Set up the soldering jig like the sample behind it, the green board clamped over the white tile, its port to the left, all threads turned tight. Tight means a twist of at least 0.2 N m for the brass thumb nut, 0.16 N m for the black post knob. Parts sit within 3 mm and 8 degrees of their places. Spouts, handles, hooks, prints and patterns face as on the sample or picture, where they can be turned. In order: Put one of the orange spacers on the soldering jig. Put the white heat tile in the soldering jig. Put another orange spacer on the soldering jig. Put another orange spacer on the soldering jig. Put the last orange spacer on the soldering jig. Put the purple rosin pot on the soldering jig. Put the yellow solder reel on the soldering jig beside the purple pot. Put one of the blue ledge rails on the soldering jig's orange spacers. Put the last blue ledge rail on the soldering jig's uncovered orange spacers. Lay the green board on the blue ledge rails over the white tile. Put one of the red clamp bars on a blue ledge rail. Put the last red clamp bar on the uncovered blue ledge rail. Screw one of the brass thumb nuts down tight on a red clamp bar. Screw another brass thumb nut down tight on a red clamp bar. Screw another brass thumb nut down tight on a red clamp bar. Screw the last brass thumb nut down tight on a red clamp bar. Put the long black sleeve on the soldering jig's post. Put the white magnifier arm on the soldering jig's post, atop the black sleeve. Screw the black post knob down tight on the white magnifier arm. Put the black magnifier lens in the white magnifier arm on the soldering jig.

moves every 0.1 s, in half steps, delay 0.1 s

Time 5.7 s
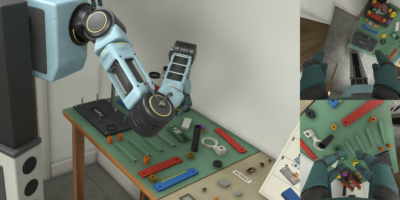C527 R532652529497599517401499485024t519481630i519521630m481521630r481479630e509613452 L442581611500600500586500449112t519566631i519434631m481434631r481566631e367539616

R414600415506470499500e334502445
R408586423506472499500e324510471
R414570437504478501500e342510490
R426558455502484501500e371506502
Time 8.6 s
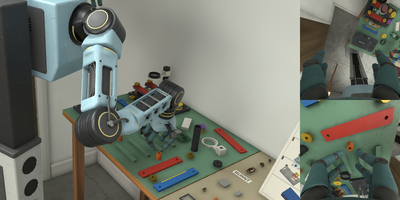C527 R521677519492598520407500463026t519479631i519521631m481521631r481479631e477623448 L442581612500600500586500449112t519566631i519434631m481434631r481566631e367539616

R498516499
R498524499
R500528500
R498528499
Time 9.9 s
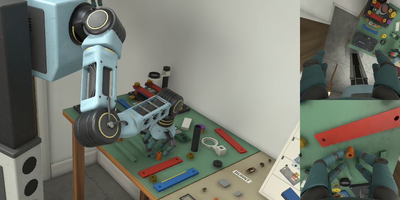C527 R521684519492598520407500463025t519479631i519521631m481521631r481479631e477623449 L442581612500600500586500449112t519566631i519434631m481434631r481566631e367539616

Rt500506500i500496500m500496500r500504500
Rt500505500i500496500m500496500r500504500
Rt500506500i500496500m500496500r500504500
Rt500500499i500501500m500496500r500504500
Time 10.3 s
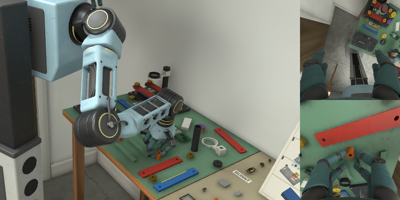C527 R521684518492598520407500463015t519486632i519517631m481516631r481484631e477623449 L442581612500600500586500449112t519566631i519434631m481434631r481566631e367539616

Rt500499499m500496500r500504500
Ri500500499m500496500r500504500
Rm500496500r500504500
Ri500499500m500496500r500504500
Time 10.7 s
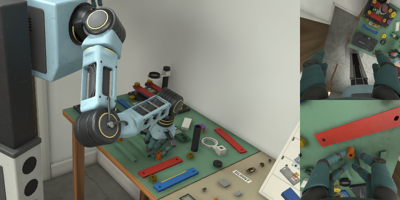C527 R521684518492598520407500463017t519485631i519518631m481511631r481489631e477623449 L442581612500600500586500449112t519566631i519434631m481434631r481566631e367539616

Rm500496500r500504500
Ri500499500m500499500r500501500
Rt500508497i500488496m500490495r500510495
Rt500515494i500477490m500480489r500520489
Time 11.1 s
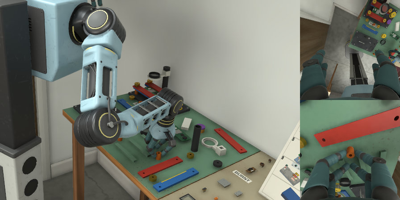C527 R521684518492598520407500463016t519485631i519517631m481508631r481492631e477623449 L442581612500600500586500449112t519566631i519434631m481434631r481566631e367539616

Rt500519491i500472485m500474484r500526484
Ri500473486m500476485r500524485
hold
hold
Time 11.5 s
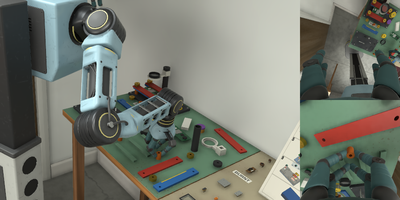C527 R521684518492598520407500463011t519488630i519515630m481505630r481495630e477623449 L442581612500600500586500449112t519566631i519434631m481434631r481566631e367539616

R497480500
R499458502
R499426507
R499400517
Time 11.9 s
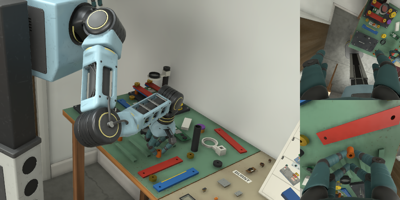C527 R521681519492598520407500463011t519488630i519515630m481505630r481495630e477623449 L442581612500600500586500449112t519566631i519434631m481434631r481566631e367539616

R499380537
R494370559499502502500e592502519
R486374583e641480522
R473384601e676460535
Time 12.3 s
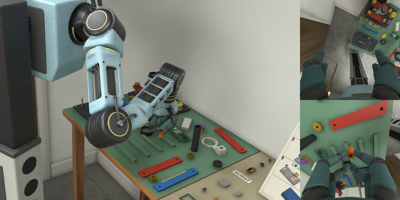C527 R521662525492598520407500463011t519488630i519515631m481505630r481495630e483623450 L442581612500600500586500449112t519566631i519434631m481434631r481566631e367539616

R458400617e692446557
R442414625500502503500e684444589
R430430628e668440617
R421444626e631464644
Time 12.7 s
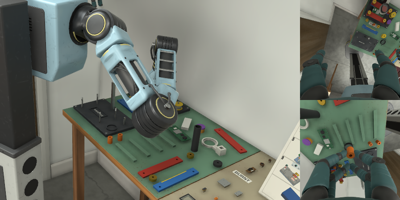C527 R515647544492598520407500464011t519488630i519515630m481505630r481495630e512617458 L443581612500600500586500449112t519566631i519434631m481434631r481566631e367539616

R413458623500504503500e592486662
R405468621e558502675
R397478620e534502680
R390486620502502501500e514498682
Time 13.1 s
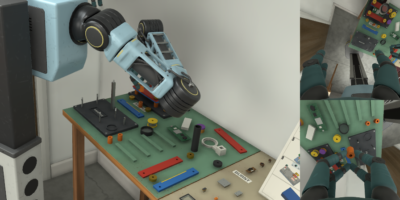C527 R501640564491598519406498466011t519488630i519515630m481505630r481495630e529614482 L443581612500600500586500449112t519566631i519434631m481434631r481566631e367539616

R386494619e495494677
R383502616500502500500e477492668
R382512614e454500655
R382524611
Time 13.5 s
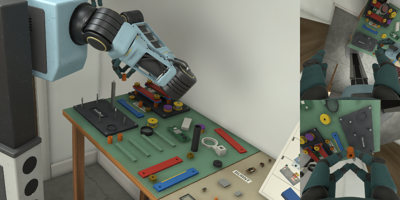C527 R484640582491598519406498467011t519488630i519515630m481505630r481495630e530614510 L442581612500600500586500449112t519566631i519434631m481434631r481566631e367539616

R383540606503502500500
R388558600
R405578585
R424592570
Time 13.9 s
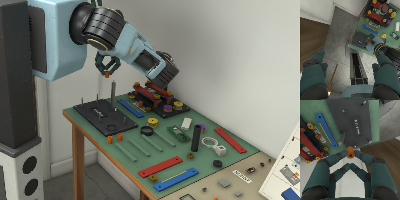C527 R466647599492598519405498468011t519488630i519515630m481505630r481495630e519616531 L442581612500600500586500449112t519566631i519434631m481434631r481566631e367539616

R450598547502502501500
R471592528
R486576512
R495558503
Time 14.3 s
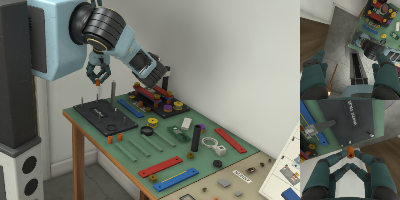C527 R458661607491598519405498468011t519488630i519515631m481505630r481495630e509619537 L442581612500600500586500449112t519566631i519434631m481434631r481566631e367539616

R498536499
R501516498503500500500
hold
R500502497
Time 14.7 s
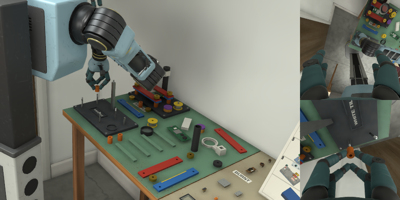C527 R457667608491598519405498468011t519488630i519515630m481505630r481495630e508621536 L442581612500600500586500449112t519566631i519434631m481434631r481566631e367539616

hold
hold
R501504498
R501508498
R502514497
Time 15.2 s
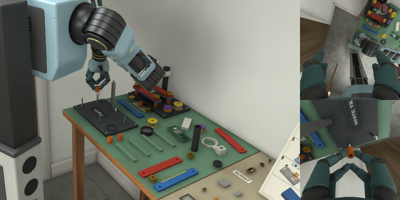C527 R457667608491598520405498468011t519488630i519515630m481505630r481495630e508621536 L442581612500600500586500449112t519566631i519434631m481434631r481566631e367539616

R502516497
R501518498
R500518497
R500520497
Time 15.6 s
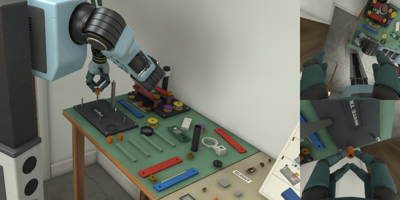C527 R458670607491598520405498468011t519488630i519515630m481505630r481495630e508622535 L442581612500600500586500449112t519566631i519434631m481434631r481566631e367539616

R500524497
R501534498
R500542497
R500542497t500516493i500473485
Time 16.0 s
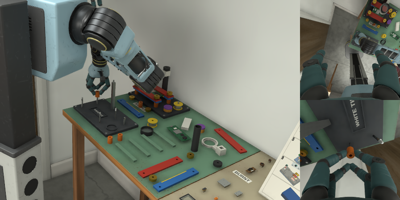C527 R458674607492598520405498468011t519488630i519515630m481505630r481495630e507623535 L442581612500600500586500449112t519566631i519434631m481434631r481566631e367539616

R500534497
R498524499
R500518497
R500512497
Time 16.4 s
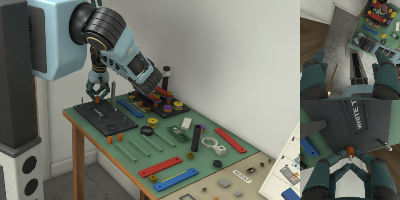C527 R458680607491598520405498468011t519488630i519515630m481505630r481495630e506624534 L442581612500600500586500449112t519566631i519434631m481434631r481566631e367539616

R500508497
hold
hold
hold
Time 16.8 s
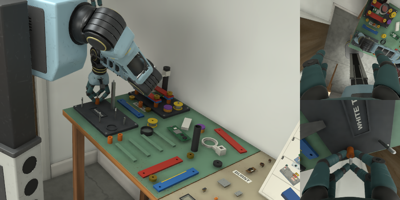C527 R458682607491598520405498468011t519487630i519515630m481505630r481495630e506624533 L442581612500600500586500449112t519566631i519434631m481434631r481566631e367539616

Rt500509496i500486494m500487493r500513493
Rt500501500i500501500m500501500r500501500
Rt500498500i500502500m500502500r500498500
Rt500496500i500504500m500504500r500496500
Rt500492500i500507500m500511500r500488500
Rt500491500i500508500m500512500r500488500
Rt500496501i500503501m500510501r500489501
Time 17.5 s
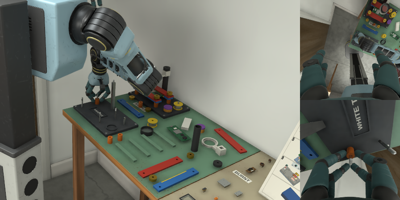C527 R458682607491598520405498468020t519483630i519519630m481510630r481490630e506624533 L442581612500600500586500449112t519566631i519434631m481434631r481566631e367539616

Ri500499501m500506501
R501500498
Ri500498500
Rm500501500
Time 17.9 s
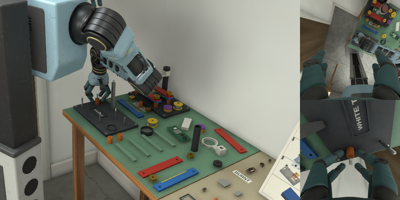C527 R458682607491598520405498468027t519479631i519522631m481520631r481480631e506624533 L442581612500600500586500449112t519566631i519434631m481434631r481566631e367539616

Rm500501500r500499500
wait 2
R498480499t500503499i500496499m500496499r500504499
R501460498t500509497i500487496m500487496r500513496
R510436503498504499500t500503499i500494499m500495499r500505499
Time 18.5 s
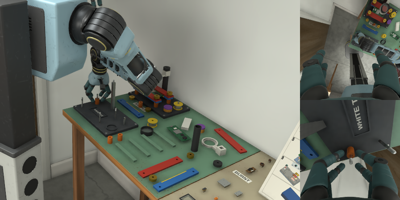C527 R458681607492598520405498468023t519480631i519519631m481519631r481481631e506624533 L442581612500600500586500449112t519566631i519434631m481434631r481566631e367539616

R527420508496510499500t500509497i500486495m500486495r500513495
R559416516494520498500t500497502i500504502m500505502r500495502
R593422518490526497500i500504501
R621438511488532496500
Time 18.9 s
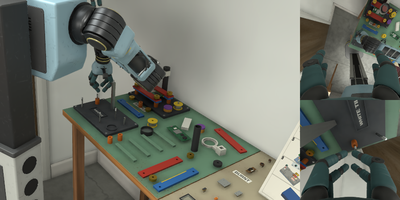C527 R463669609493598518403498475010t519486630i519512629m481511629r481488629e508621535 L442581612500600500586500449112t519566631i519434631m481434631r481566631e367539616

R637456501487536497500i500504501
R645474487485540496500
R648486474484542498500
R648498461484542498500
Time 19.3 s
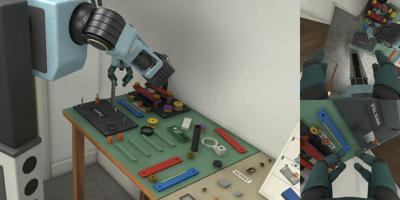C527 R484662610498599512400498494020t519482631i519518631m481518631r481482631e515617534 L442581612500600500586500449112t519566631i519434631m481434631r481566631e367539616

R647504453486540499500
R643512445486538499500
R642516439487534500500
R641520431490526500500
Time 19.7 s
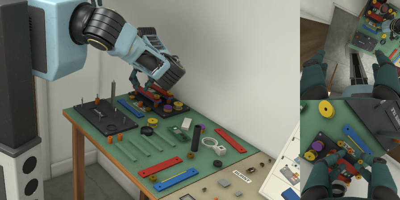C527 R508663602500600504401499516020t519482631i519518631m481518631r481482631e523614527 L442581612500600500586500449112t519566631i519434631m481434631r481566631e367539616

R642524426493518499500
R640528422
R638532423
R631536425
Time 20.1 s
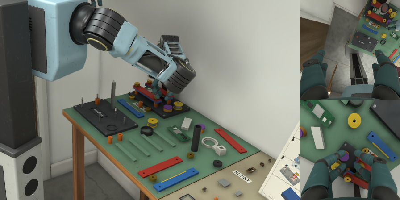C527 R530667591499600500403499526020t519482631i519518631m481518631r481482631e530612516 L442581612500600500586500449112t519566631i519434631m481434631r481566631e367539616

R621540430
R600544444
R577548457
R548546474
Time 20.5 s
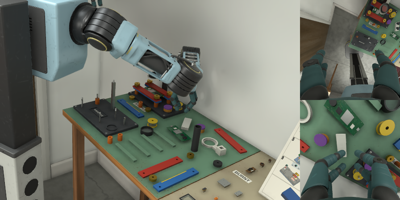C527 R549674581499600500403499526020t519482631i519518631m481518631r481482631e533609507 L443581612500600500586500449112t519566631i519434631m481434631r481566631e367539616

R524540486
R508528493
hold
hold
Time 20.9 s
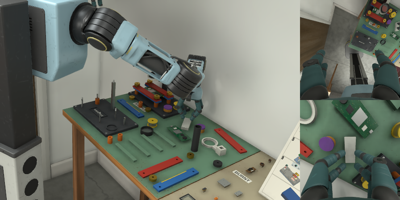C527 R554680579499600500403499526020t519482631i519518631m481518631r481482631e533610506 L443581612500600500586500449112t519566631i519434631m481434631r481566631e367539616

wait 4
R497498500
hold
hold
R497502500500502500500
R497508500
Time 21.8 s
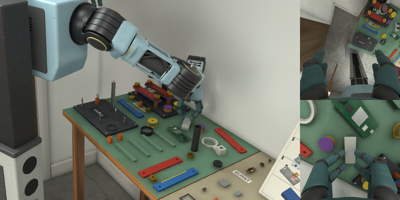C527 R554681579500600500403500526020t519482631i519518631m481518631r481482631e533610506 L442581612500600500586500449112t519566631i519434631m481434631r481566631e367539616

R496514499
R496518499
R496518499
R497516500
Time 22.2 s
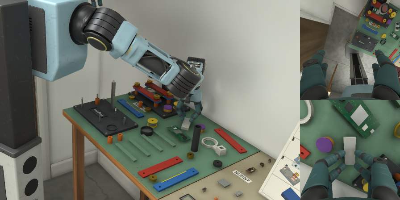C527 R554683579500600500404500527020t519482631i519518631m481518631r481482631e532611507 L442581612500600500586500449112t519566631i519434631m481434631r481566631e367539616

R497510500
R498506499
R498504499
Rt500505500i500495500m500495500r500504500
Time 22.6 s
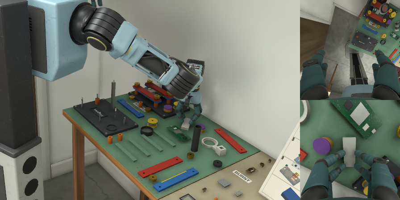C527 R553685579500600500404500527020t519482631i519518631m481518631r481482631e532612508 L442581612500600500586500449112t519566631i519434631m481434631r481566631e367539616

hold
hold
Rt500506500i500495500m500495500r500505500
Rt500501500i500495500m500495500r500504500
Ri500498500m500498500r500499500
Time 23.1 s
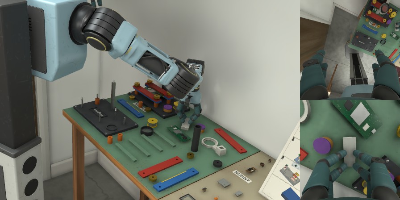C527 R553685579500600500404500527012t519485632i519514631m481514631r481485631e532612508 L442581612500600500586500449112t519566631i519434631m481434631r481566631e367539616

Rt500507497i500492497m500492497r500508497
Rt500513494i500484492m500484492r500517492
Rt500517492i500478488m500478488r500523488
Rr500523489
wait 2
R497488498
R491472498500498500500
R474450497500494500500
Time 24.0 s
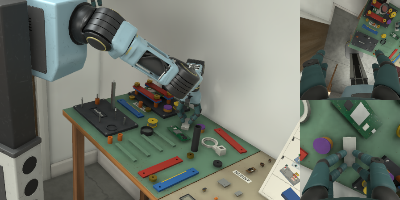C527 R553685579500600500404500527012t519485631i519513631m481513631r481485631e532612508 L442581612500600500586500449112t519566631i519434631m481434631r481566631e367539616

R448434495500488500500
R413428487500480500500
R384428482500474500500
R365430480500468500500
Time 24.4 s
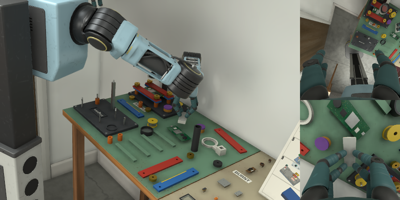C527 R547676579500600500402500522012t519485631i519513631m481513631r481485631e534609504 L443581612500600500586500449112t519566631i519434631m481434631r481566631e367539616

R356432478499462502500
R352436478499458502500
R351438479499456502500
R348440482499456502500
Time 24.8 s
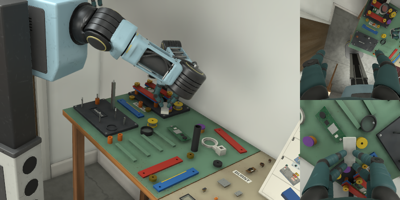C527 R526665576501600501400500503012t519485631i519513631m481513631r481485631e535608499 L442581612500600500586500449112t519566631i519434631m481434631r481566631e367539616

R347442487499454502500
R347446494499454502500
R346450501499454502500e480514581
R346458511499456502500e478498602
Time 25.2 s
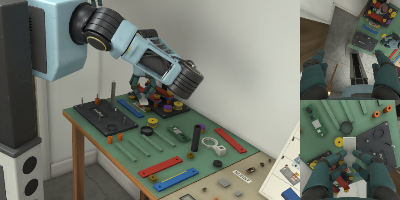C527 R502656573500600500402501479012t519485631i519513631m481513631r481485631e533610504 L442581612500600500586500449112t519566631i519434631m481434631r481566631e367539616

R343466521499456502500e476480621
R349484533499458502500e461480630
R356504547499462502500e450478631
R379530553500468500500e443490611
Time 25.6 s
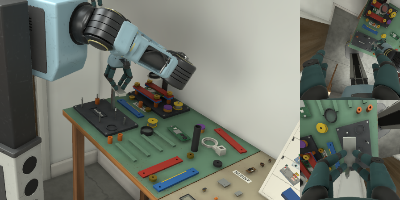C527 R478651576500600500410500456012t519485631i519513631m481513631r481485631e529609521 L442581612500600500586500449112t519566631i519434631m481434631r481566631e367539616

R407554554500474500500
R439580541502480501500
R465596526502486501500
R484600510
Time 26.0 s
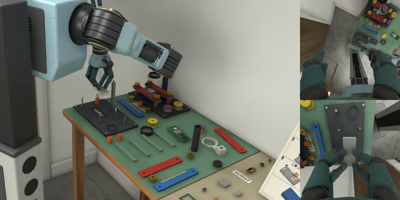C527 R462658585500600499418500443012t519485631i519513631m481513631r481485631e520609536 L442581612500600500586500449112t519566631i519434631m481434631r481566631e367539616

R495594503
R498580499
R498560499
R500538497
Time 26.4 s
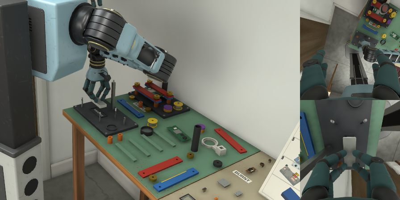C527 R460673586500600499420500440012t519485631i519513631m481513631r481485631e517614536 L442581612500600500586500449112t519566631i519434631m481434631r481566631e367539616

hold
hold
hold
hold
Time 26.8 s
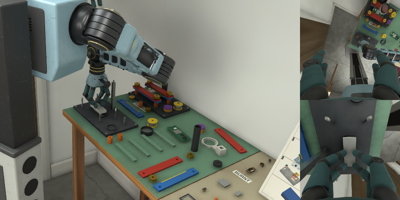C527 R460678586500600500420500440012t519485631i519513631m481513631r481485631e516615535 L442581612500600500586500449112t519566631i519434631m481434631r481566631e367539616

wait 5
R502504497500498500500
R504508495
R504514495
R502516497
